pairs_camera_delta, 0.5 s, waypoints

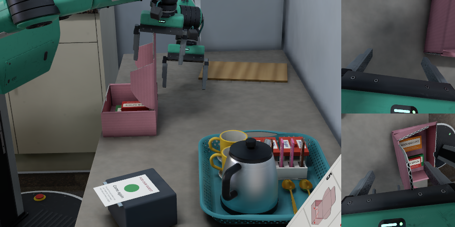R -33 -151 1480, -10 91 40, -99 -10 -3, 110. L 42 -89 1687, -6 100 -2, -100 -5 1, 110. Base. Camera 1460, -3 -91 -41

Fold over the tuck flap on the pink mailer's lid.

R: position x=+14 y=+2 z=+0 rotation rx=+0.1 ry=+4.5 rz=-10.1 grip=-58 | L: position x=+0 y=+1 z=+1 rotation rx=+0.0 ry=+0.0 rz=+0.1 grip=-1 | base forward=+0 left=+0 turn_left=+0.0
